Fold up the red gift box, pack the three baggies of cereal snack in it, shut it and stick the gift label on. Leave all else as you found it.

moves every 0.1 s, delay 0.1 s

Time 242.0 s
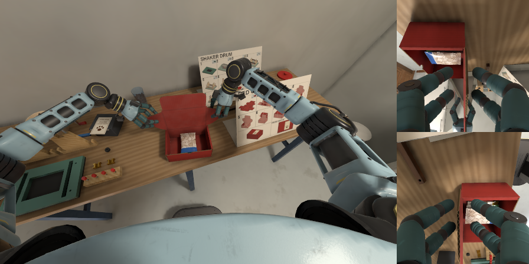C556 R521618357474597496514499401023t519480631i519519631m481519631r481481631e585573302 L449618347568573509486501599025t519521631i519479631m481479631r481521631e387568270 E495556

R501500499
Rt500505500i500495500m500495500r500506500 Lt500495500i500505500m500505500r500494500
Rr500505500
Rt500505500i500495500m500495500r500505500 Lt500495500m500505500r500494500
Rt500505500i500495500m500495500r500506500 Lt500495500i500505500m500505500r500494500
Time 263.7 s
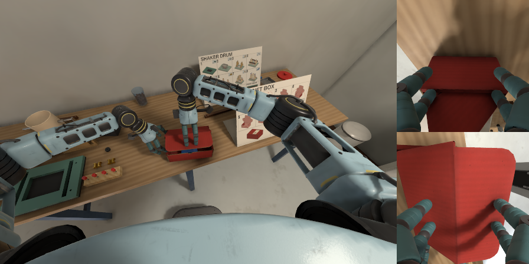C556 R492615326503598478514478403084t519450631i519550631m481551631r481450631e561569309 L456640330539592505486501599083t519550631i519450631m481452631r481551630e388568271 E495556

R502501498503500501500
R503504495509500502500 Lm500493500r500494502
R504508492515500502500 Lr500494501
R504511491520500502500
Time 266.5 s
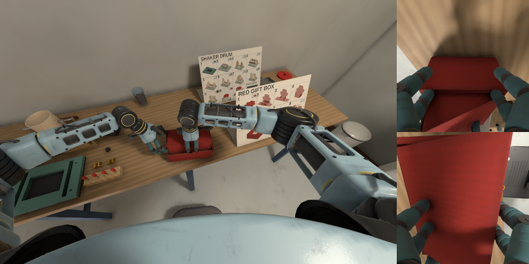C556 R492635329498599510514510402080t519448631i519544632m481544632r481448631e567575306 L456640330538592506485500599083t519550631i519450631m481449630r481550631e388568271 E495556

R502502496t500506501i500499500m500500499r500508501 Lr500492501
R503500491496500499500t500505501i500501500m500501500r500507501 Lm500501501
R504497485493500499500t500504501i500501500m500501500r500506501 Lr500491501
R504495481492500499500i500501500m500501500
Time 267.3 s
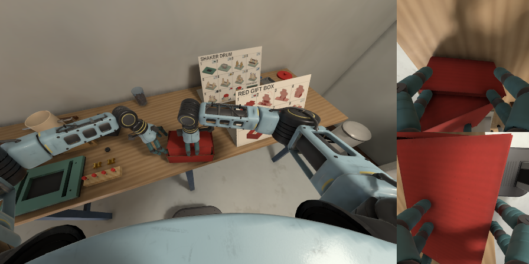C556 R493633324499600503513503401081t519449631i519546631m481546632r481447630e568575306 L456640329539592504486502599083t519550631i519450631m481446630r481543632e388568271 E495556

R502510483r500505501 L501507498m500508502r500506499
R501511486 L501508498m500508502r500505499
R502511489m500501500r500505501 Lm500509503
R502509493 Lm500510503
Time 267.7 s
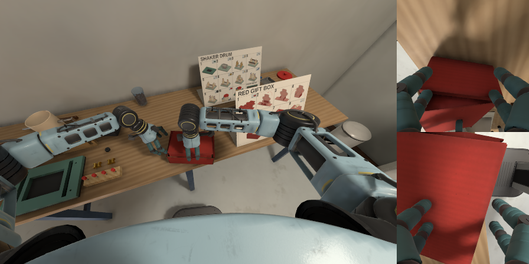C556 R493635319500600501514501401082t519449631i519548632m481548632r481447630e569577305 L456640329539592503486503599083t519550631i519450631m481446630r481548631e388569271 E495556

Rr500504501 Lr500501500
Lm500511502
hold
Lm500511502
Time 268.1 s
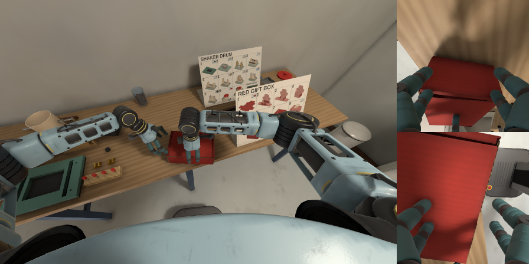C556 R493637318500600501514501401083t519449631i519548632m481548632r481448631e569578305 L456640329539592502486503599083t519550631i519450631m481447631r481550631e388569272 E495556

Lm500512502
hold
R501503498 Lm500513502
R501504498
R501505499 Lm500513502
R501504499 Lm500514502
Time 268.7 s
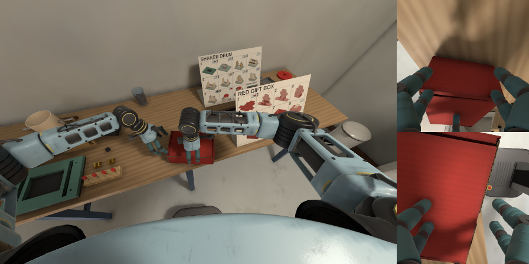C556 R493638318500600501514501401083t519449631i519548632m481548632r481448631e569578305 L457640329539592502486504599083t519550631i519450631m481448631r481550631e388569272 E495556

hold
Lm500514502
Lm500515502
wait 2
R501502499 L500505500
L498501500m500516502
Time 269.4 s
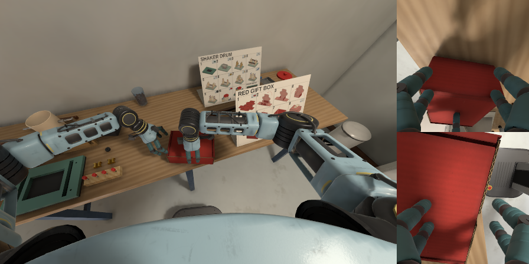C556 R493638318500600501514501401083t519449631i519548632m481548632r481448631e569578305 L457640329539592502486504599083t519550631i519450631m481448631r481550631e388569272 E495556

L495492500
R501502500 L492482500m500515502
R499501504 L487468498
R498501509 L482458496m500493499
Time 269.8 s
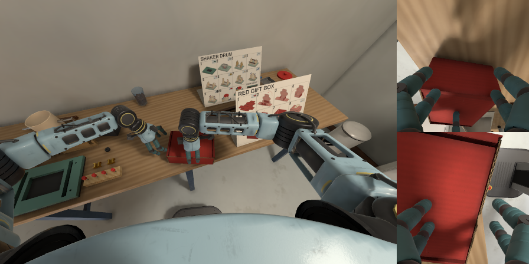C556 R493638317500600501514501401082t519450631i519548632m481548632r481449631e569578304 L455638329538593504486502599083t519550631i519450631m481461633r481550631e387568270 E495556

R496502513i500501500 L480458495m500488499
R495502516 L482465496m500488498
R495503518t500499500i500502499m500502499r500496499 L488477498
R496503518r500494499
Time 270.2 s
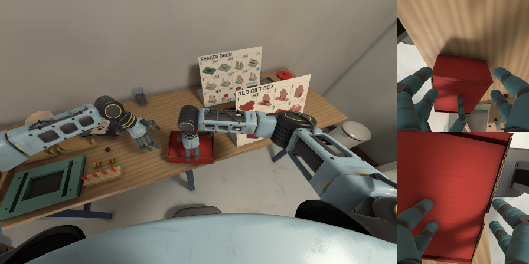C556 R492638321500600501515501401081t519451631i519549632m481548632r481455631e567578306 L449626328537593506485500599083t519550631i519450631m481453632r481550631e383563266 E495556

Ri500501500r500493500
R499503507
Rt500497500r500499500
Rr500501500
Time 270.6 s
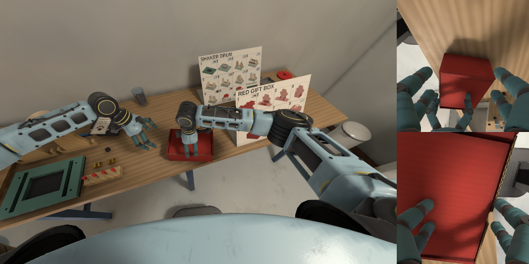C556 R491638325500600501514501401082t519453631i519551631m481550631r481449631e565577306 L448623328537593505485500599083t519550631i519450631m481450631r481550631e382561265 E495556

Rt499496500
R501500500500500500500t499495500i500498500r500501500
hold
Rt500496500
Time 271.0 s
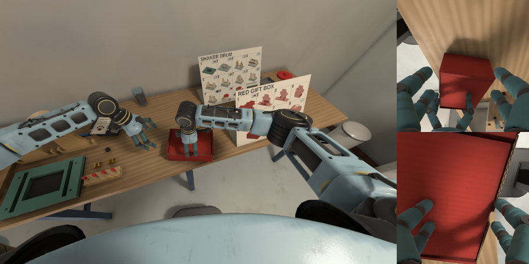C556 R491638326500600501514501401085t518450631i519551631m481550631r481449631e564577306 L448623328537593505485500599083t519550631i519450631m481450631r481550631e382561264 E495556

hold
Ri500497500
hold
R501501499 L501499499499500499500
R501502499500500501500t500501500 L502498500497501498500
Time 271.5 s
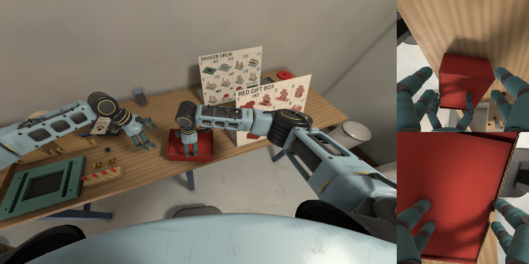C556 R491638325500600501514501401086t518448631i519550631m481550631r481450631e565577306 L448623327537593505485500599083t519550631i519450631m481450631r481550631e382561264 E495556

Ri500498501
Rt500502500
hold
Rt500502500
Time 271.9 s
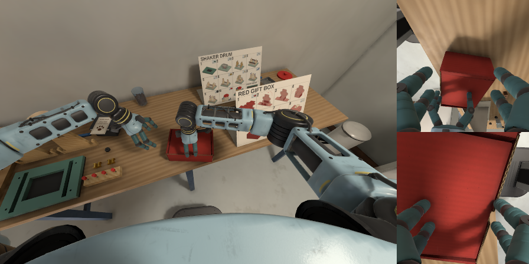C556 R491638325500600501514501401086t518448631i519550631m481550631r481450631e565577305 L448623328539592503486503599083t519550631i519450631m481450631r481550631e382562265 E495556

Rt500503500
hold
Rt500504500i500496500m500497500r500503500 Lt500497500i500502500m500503500r500497500
R501501499t500513500i500488500m500487500r500512500 Lt500488500i500511500m500513500r500488500
R501500499t500513500 Lt500488500i500511500r500488500
R501493499t500513500i500488500m500487500r500512500 L501493499t500488500i500511500m500512500r500488500
R501483500t500513500i500500501m500488500r500512500 L500484499t500488500i500511500m500512500r500488500
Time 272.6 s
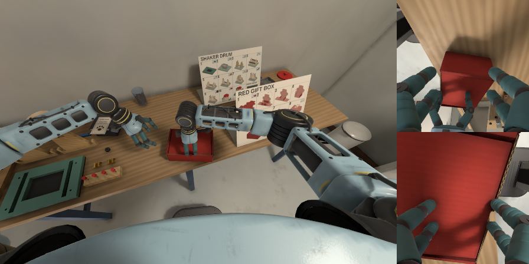C556 R491638325500600501514501401071t518458631i519545631m481542631r481457631e565577306 L448623328539592502486503599066t519541631i519458631m481459631r481542631e382562265 E495556

R499469501506500501500t500512500i500503500m500488500r500512500 L499473496500500503500t500488500i500512500m500512500r500488500
R497458502514500502500t500511500m500488500r500512500 L498465491500501508500t500488500i500512500m500512500r500488500
R494457503523500503500t500505500m500495500r500506500 L496469481499502516500t500488500i500512500m500512500r500488500
R491462505531500504500t500504500m500495500r500505500 L493481473499503524500t500488500i500513500m500512500r500488500
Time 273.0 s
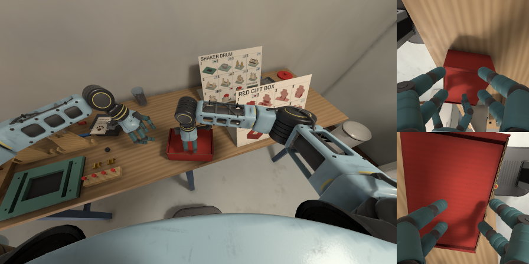C556 R490631326499600507514507401055t518473631i519544631m481528631r481470631e566574306 L447616326536593502486503599039t519526631i519471632m481472631r481529631e382559264 E495556

R489472507535500505500i500496500r500503499 L491495470499503527500t500495500i500512500m500511500r500489500
R488480508538500506500t500511497i500480499m500483495r500517495 L491504471499503527500t500495500i500506500m500505500r500495500
R488485509539500506500t500501500i500493500m500499500r500503500 L493506478499503521500t500498499i500503499r500498499
R488488509540500506500t500498501i500488500m500502501r500499501 Lt500492497i500510496m500509496r500490496
